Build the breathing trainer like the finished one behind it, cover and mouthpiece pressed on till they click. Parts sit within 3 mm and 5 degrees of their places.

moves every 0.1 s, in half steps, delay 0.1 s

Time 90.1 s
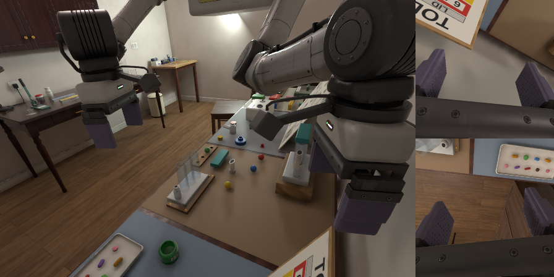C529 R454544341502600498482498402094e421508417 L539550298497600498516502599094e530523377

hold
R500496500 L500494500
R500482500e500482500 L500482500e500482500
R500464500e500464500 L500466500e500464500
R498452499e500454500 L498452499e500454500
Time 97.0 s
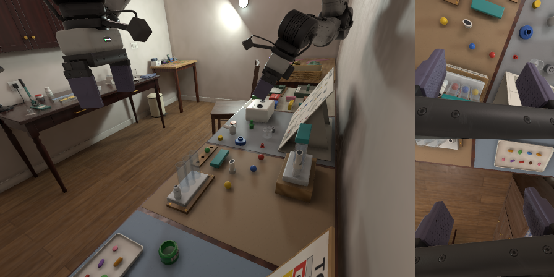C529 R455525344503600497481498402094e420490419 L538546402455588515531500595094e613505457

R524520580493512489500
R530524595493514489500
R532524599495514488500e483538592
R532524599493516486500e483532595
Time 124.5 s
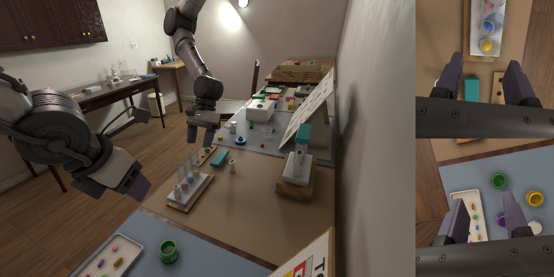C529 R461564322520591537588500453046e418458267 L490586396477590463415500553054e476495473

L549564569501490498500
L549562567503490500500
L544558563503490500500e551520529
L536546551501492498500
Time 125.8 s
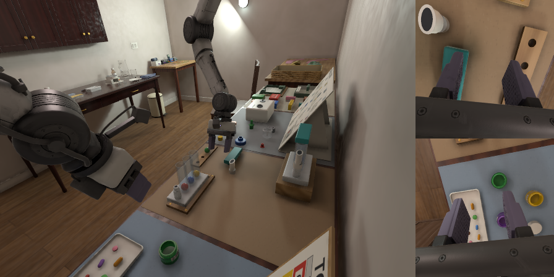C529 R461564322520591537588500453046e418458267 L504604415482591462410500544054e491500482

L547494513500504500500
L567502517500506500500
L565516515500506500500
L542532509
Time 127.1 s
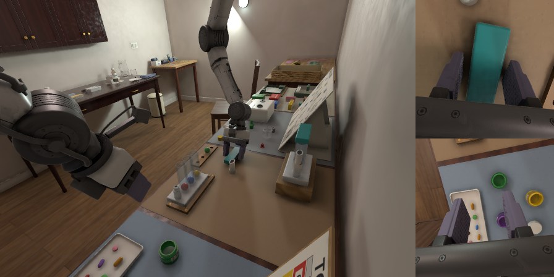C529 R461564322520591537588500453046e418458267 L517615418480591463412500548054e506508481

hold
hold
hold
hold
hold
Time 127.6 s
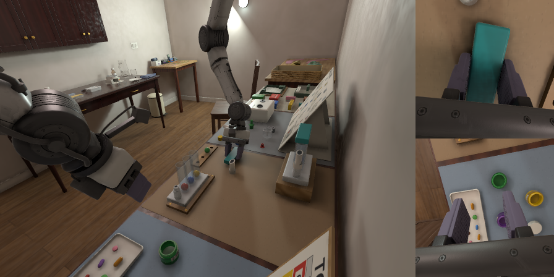C529 R461564322520591537588500453046e418458267 L517615418480591463412500548036e506508481

hold
L500496500
L500476500
L500452500e487478528
L499426502
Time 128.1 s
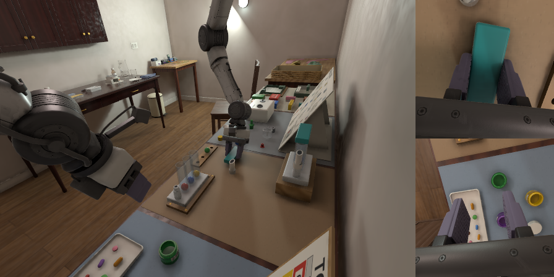C529 R461564322520591537588500453046e418458267 L518612418480591463412500548035e504506484

L498408499
L494400495
L487402487
L469418469
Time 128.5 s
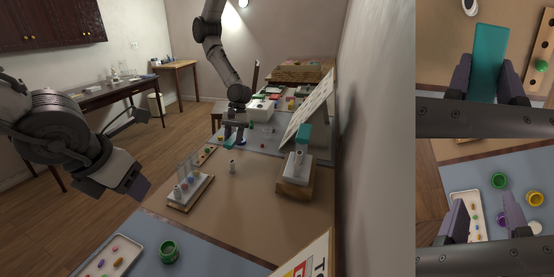C529 R461564322520591537588500453046e418458267 L517592418480591463412500548035e496497491

L447438448
L431464432e438490456
L428486427500498500500e441498443
L427496426
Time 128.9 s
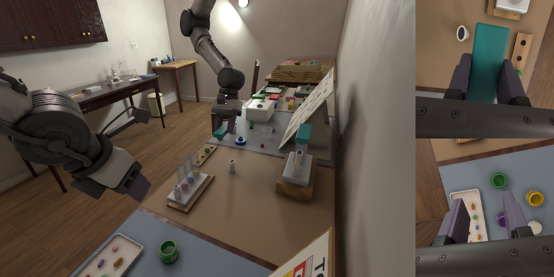C529 R461564322519591537588500453046e418458267 L505581407480591463412500548035e483494484

L425496424
L424496426
L427496429
L431496432e460490438
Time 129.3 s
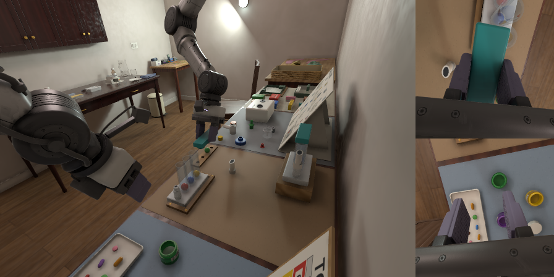C529 R461564322520591537588500453046e418458267 L489580391480591463412500547035e470492468

L441500440
L460510461
L478518479
L492514494
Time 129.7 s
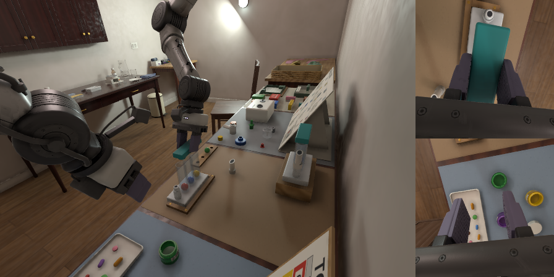C529 R461564322519591537588500453046e418458267 L478581380480591463412500547035e466491459

hold
hold
hold
L502510501499500502500
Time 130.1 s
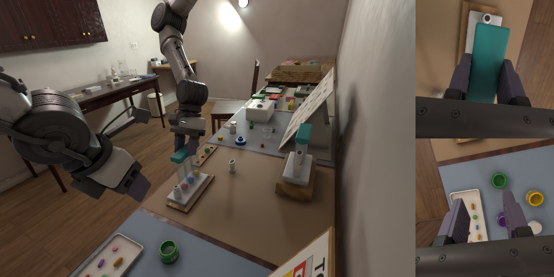C529 R461564322520591537588500453046e418458267 L477583380480591463412500547035e466492459

L502520501497498500500
L503522500
L500520500500500500500
L498518499
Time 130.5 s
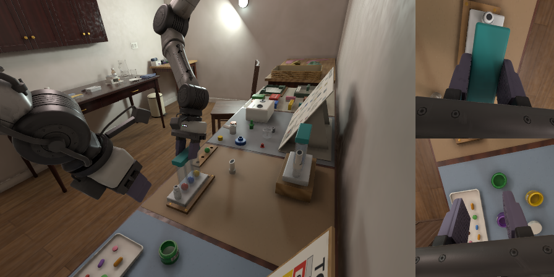C529 R461564322520591537588500453046e418458267 L478587380480590462412500547035e468494458

L500518497
L500522497
L498526496
hold
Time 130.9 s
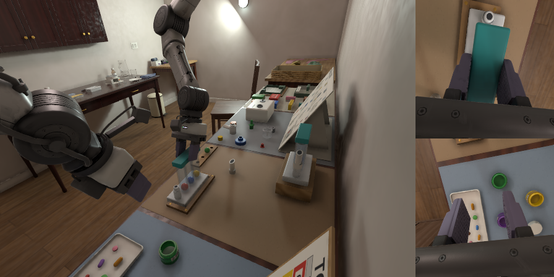C529 R461564322520591537588500453046e418458267 L478588380480590462411500546036e468494458

hold
hold
L498512499
L500504500
L500498500
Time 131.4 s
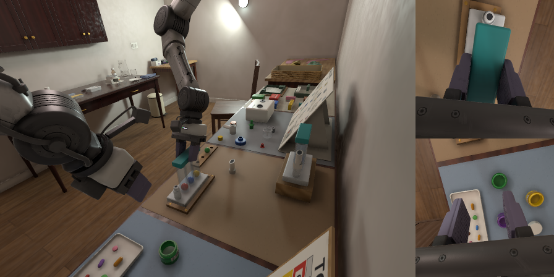C529 R461564322520591537588500453046e418458267 L478588380480590462411500546035e468494458

L500492500
hold
L500496500
hold
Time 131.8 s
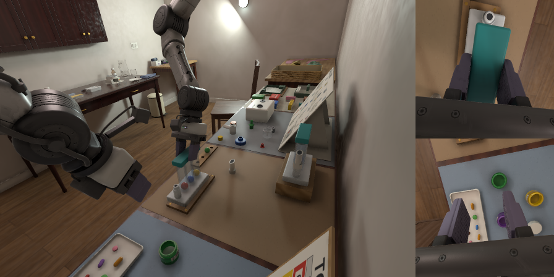C529 R461564322519591537588500453046e418458267 L478587380480590462412500547035e468494458

hold
R500500500500500500496 L500502500500500500519
L500506500
hold
R503502503
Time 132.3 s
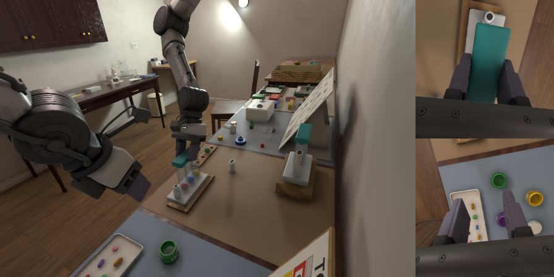C529 R461564322520591537588500453042e418458267 L478588380480590462412500547035e468494458

R512510517499500502500
R523518535496502502500
R538526558496502502500
R549532569495502503500e492586563 L499496502
